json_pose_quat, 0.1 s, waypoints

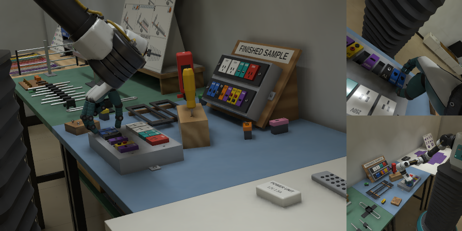R 297 -323 61, 0 0 -100, -35 94 0, 49, tips 15 15 124, 24 79 125, 6 79 125, -10 43 56, -22 41 51. Base. Camera -1195 -470 455, 97 -2 -25, -5 -99 -10
{"arm": {"position": [0.297, -0.323, 0.061], "rotation": [0.000, -0.179, 0.984, 0.001], "gripper": 0.049, "thumb": [0.015, 0.015, 0.124], "index": [0.024, 0.079, 0.125], "middle": [0.006, 0.079, 0.125], "ring": [-0.010, 0.043, 0.056], "little": [-0.022, 0.041, 0.051]}, "base": [0.000, 0.000, 0.000]}

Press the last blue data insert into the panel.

{"arm": {"position": [0.294, -0.316, 0.073], "rotation": [0.000, -0.175, 0.985, 0.001], "gripper": 0.056, "thumb": [0.015, 0.011, 0.124], "index": [0.024, 0.082, 0.125], "middle": [0.006, 0.082, 0.125], "ring": [-0.010, 0.042, 0.061], "little": [-0.021, 0.039, 0.056]}}
